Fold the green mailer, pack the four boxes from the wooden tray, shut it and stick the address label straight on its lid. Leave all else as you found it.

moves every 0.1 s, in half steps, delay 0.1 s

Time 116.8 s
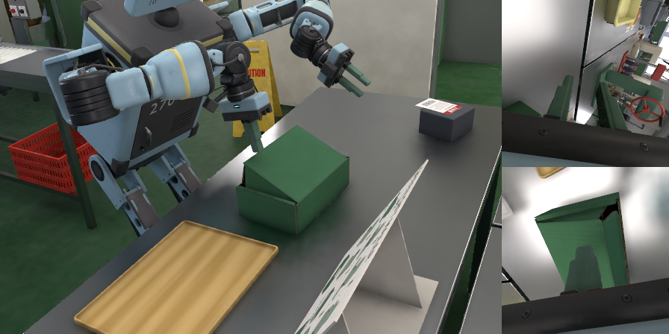C529 R495636518521597485423526558000e414585486 L565628580567550445538413468030e542587685

R560506564e570494539
R552514555501496498500e558498536
R530528533e535512520
R512534511
R503524500
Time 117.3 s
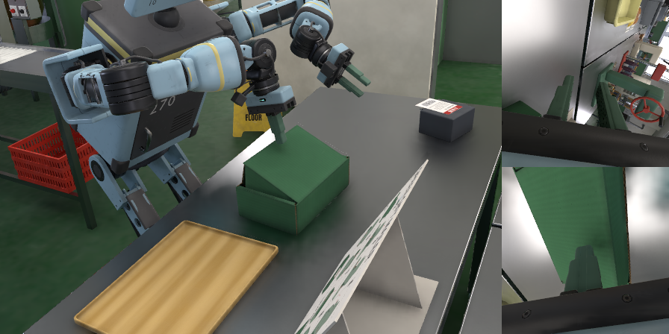C529 R507641532521597486421526555000e431585495 L565628580567550445538413468030e542587685

R500508500
hold
hold
hold
R497504500
R496510502
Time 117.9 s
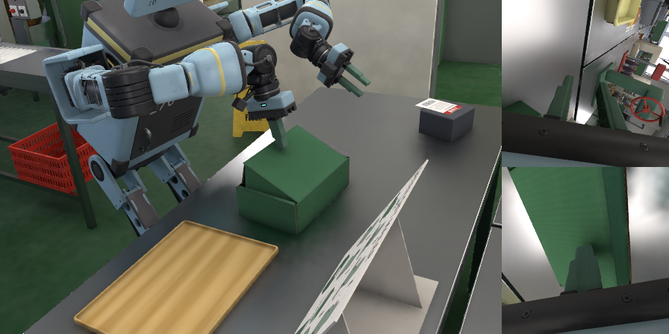C529 R507643532522597486421526555000e431587495 L564628580567550445538413468030e542587685

R496512502
R496510502
R496512502
R496514502
R496514502
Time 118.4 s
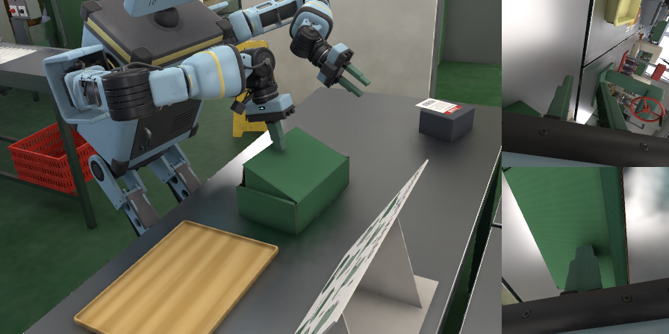C529 R506645533522597486421526555000e431588494 L564628580567550445538413468030e542587685

R497512500
R499512502
R499514502
R499514502
R499512502
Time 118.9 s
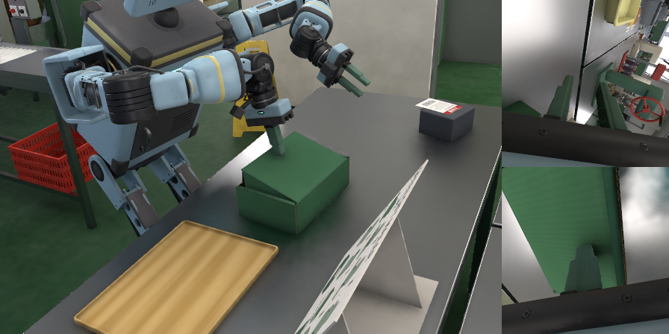C529 R505648533521597486421526555000e431590494 L564628580567550445538413468030e542587685

R499512502
R499512502
R499512502
R500512500
R500512500
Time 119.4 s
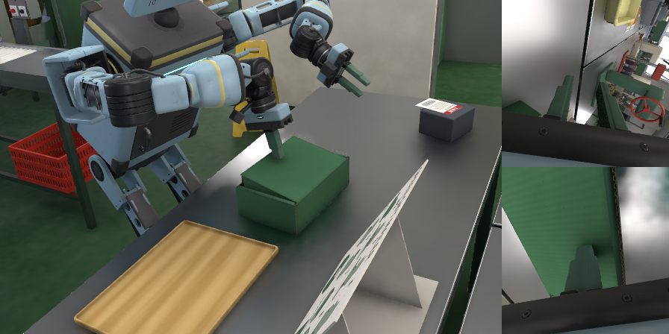C529 R504651534521597486421526555000e431591494 L564628580567550445538413468030e542587685

R500514500
R500514500
R500512500
R500512500
R498514499
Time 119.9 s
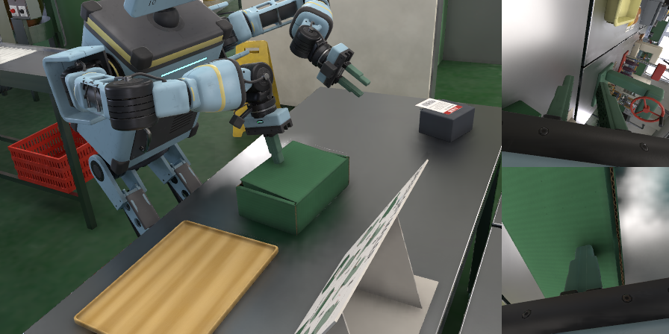C529 R504654534522597486421526555000e431593493 L564628580567550445538413468030e542587685

R500514500e502500501
R500512500
R500512500
R500514500
R501514498
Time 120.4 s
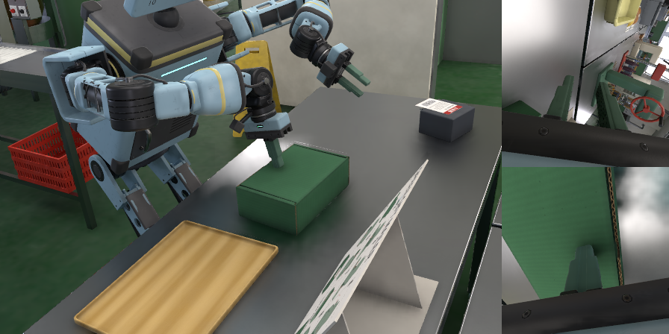C529 R504657534522597486421526555000e431594493 L564628580567550445538413468030e542587685

R501510498
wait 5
L503500500
hold
hold
hold
R501472498
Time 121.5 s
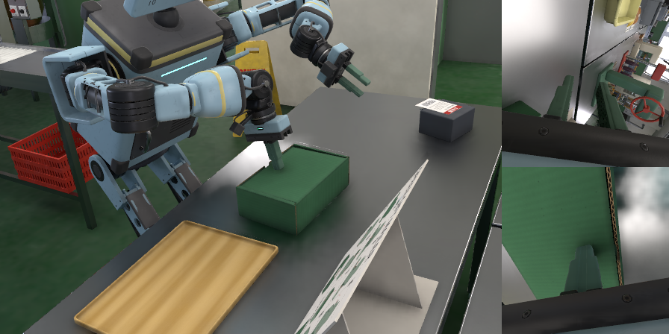C529 R504658534522597486421526555000e432595493 L564628580567550444538413468030e542587685

R500438497
R494418491
R480424479e471460489
R460444453499504502500e445470474
R442466426500506500500e420484461
